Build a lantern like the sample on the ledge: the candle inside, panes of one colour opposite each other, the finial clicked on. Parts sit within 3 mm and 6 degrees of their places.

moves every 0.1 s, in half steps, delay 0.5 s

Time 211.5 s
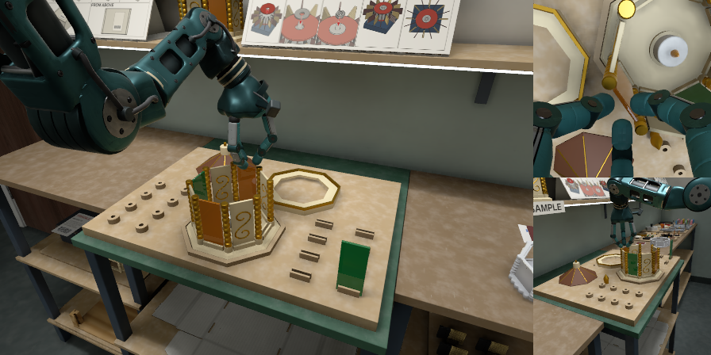C529 R490573400501600495400501491017t500483652i515509652m486508652e451528340

R556504423500538500500t500499500m499501500
R556504425500538498500
R554504424500538498500t500499500i501501500
R554506424500536500500
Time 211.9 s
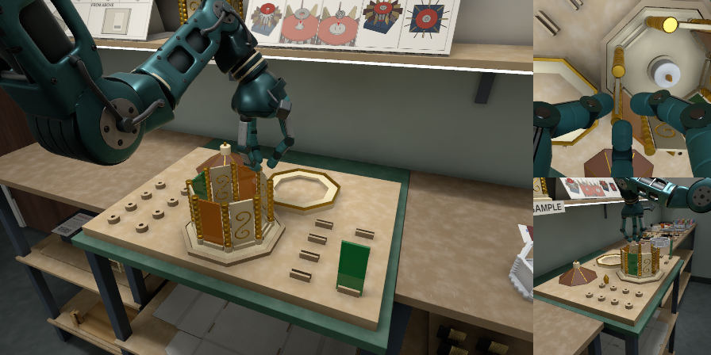C529 R498569389500600497401501513018t500483652i515509652m485509652e453529336

R554506424500536500500
R556508423500538498500
R556508425500538498500
R556512425500536498500
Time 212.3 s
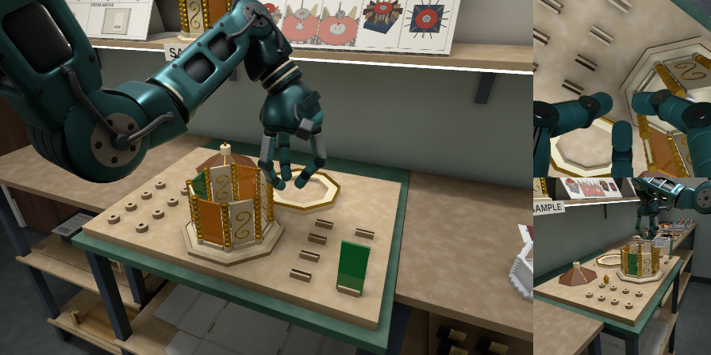C529 R510570372500600498408500539020t500482652i516509652m484509652e456531330

R551516430500534498500
R535524449500528498500
R519530473500520498500
R506534489498510500500
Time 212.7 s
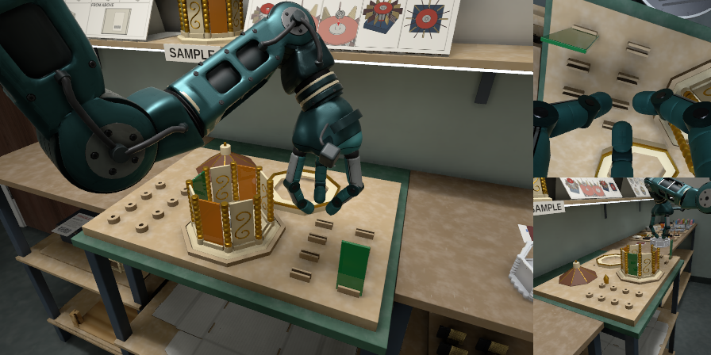C529 R521572356499600499422500562021t500481652i517510652m484509652e459531326

R500534498498504500500
R500522502
hold
R500500500
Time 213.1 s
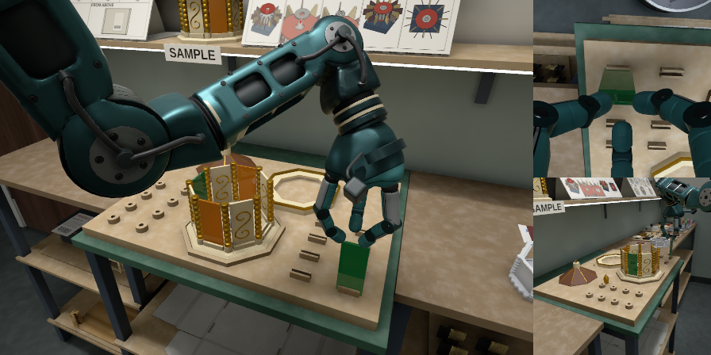C529 R530576344500600501438499578021t500481652i517510652m484509652e464530324

hold
hold
hold
R500500500t500502500i498499500m502499500
